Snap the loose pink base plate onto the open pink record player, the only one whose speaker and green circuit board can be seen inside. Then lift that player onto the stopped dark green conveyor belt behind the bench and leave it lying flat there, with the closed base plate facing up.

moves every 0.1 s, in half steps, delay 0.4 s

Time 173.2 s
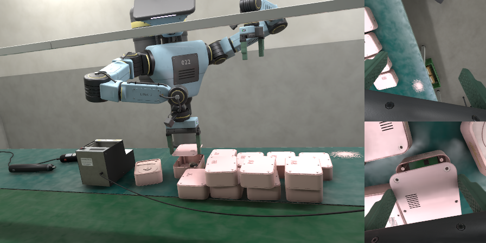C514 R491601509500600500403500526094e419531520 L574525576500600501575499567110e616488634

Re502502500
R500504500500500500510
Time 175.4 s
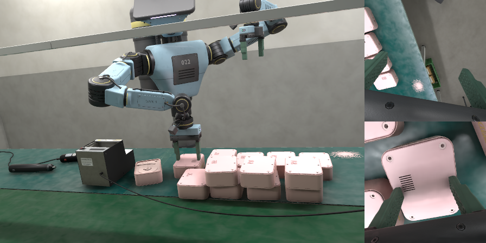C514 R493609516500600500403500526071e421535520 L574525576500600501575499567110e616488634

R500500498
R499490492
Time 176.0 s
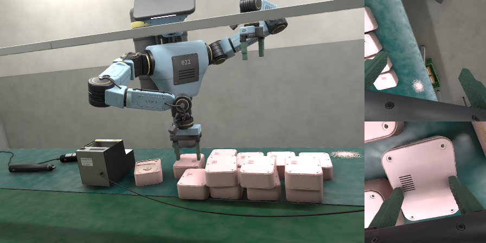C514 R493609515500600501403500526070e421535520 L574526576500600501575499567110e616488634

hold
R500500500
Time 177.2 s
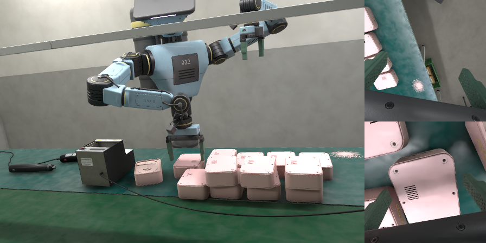C514 R492609511499600498404500526110e420534520 L574525576500600501575499567110e616488634

Re502500500
hold
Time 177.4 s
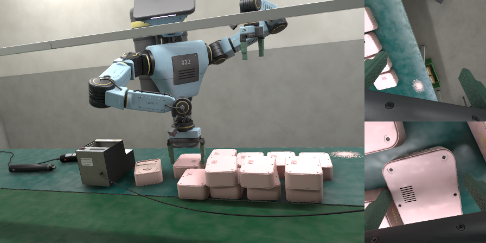C514 R492612513498600493404500527110e422536520 L574525576500600501575499567110e616488634

R500498500500500500460
R500500500500500500460
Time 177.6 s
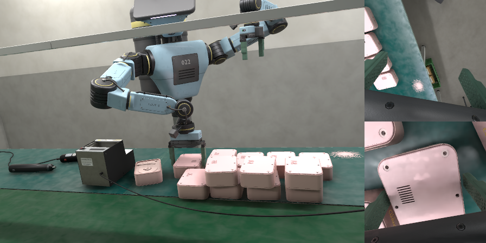C514 R493615514497599490404500527110e423537520 L574525576500600501575499567110e616488634

R500500500500500500460
R500500500500500500490
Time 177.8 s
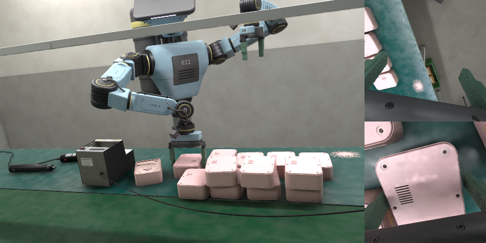C514 R493615514497599490404500526110e423537520 L574526576500600501575499567110e616488634

R500500500500500500490
R500500500500500500490
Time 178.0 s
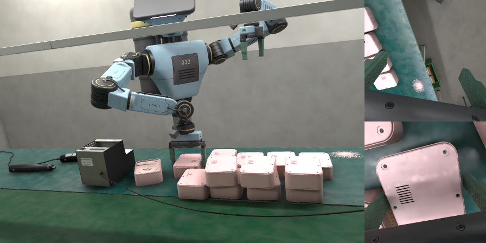C514 R493615514497599490404500526102e423537520 L574525576500600501575499567110e616488634

hold
hold
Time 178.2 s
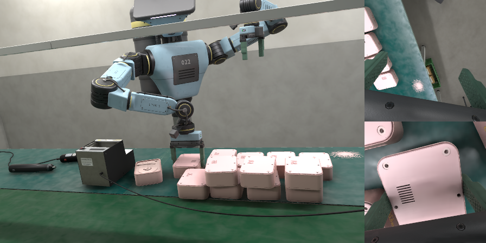C514 R493615514497599490404500526098e423537520 L574525576500600501575499567110e616488634

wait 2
R500480500
R500454500
R500428500
R497412496
R485404486
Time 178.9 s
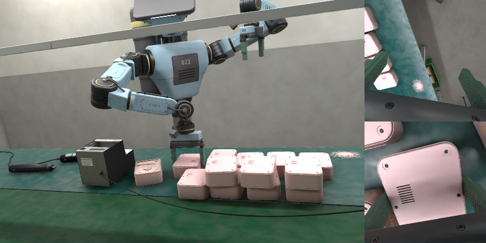C514 R493615514497599490404500527098e423537520 L574526576500600501575499567110e616488634

R467412475
R445440457
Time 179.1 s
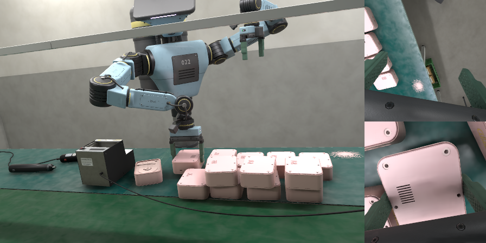C514 R493609514497599490404500526098e422535520 L574525576500600501575499567110e616488634

R428468442500502500500
R421490435
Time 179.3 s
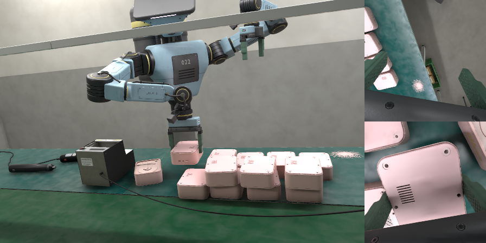C514 R492599514497599490404500526098e421531520 L574525576500600501575499567110e616488634

R419496433e441490525
R419500433e449486523
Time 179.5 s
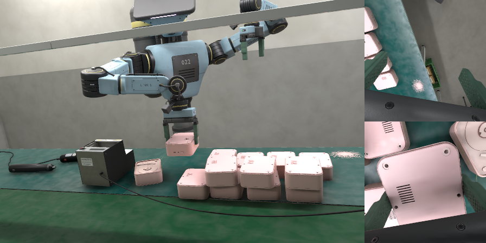C514 R488590510497599490404500526098e417526520 L574526576500600501575499567110e616488634

R419500433
R419500435500502500500
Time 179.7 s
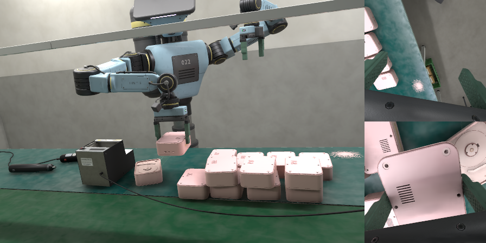C514 R480588503497599490404500527098e410524522 L574526576500600501575499567110e616488634

R419498435
R419500435
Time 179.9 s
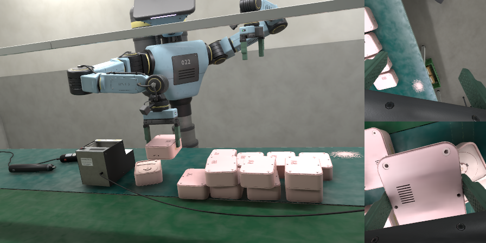C514 R471588496497599490404500527098e404523525 L574526576500600501575499567110e616488634

R419500435
R419500435
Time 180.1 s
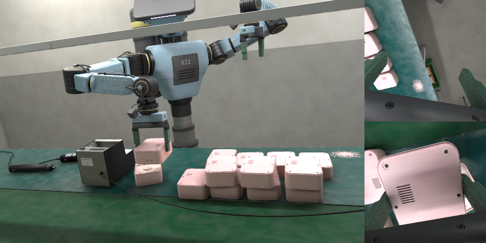C514 R462588489497599490404500527098e399522527 L574526576500600501575499567110e616488634

R419498435
R419498433
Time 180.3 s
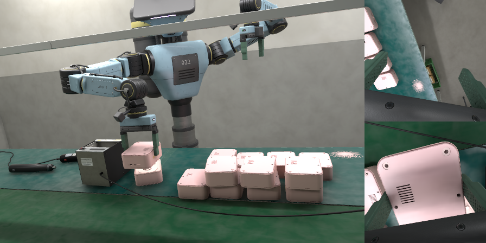C514 R454588482497599490404500528098e395522529 L574525576500600501575499567110e616488634

R421502435500502500500e509498494
R430518441e518502487
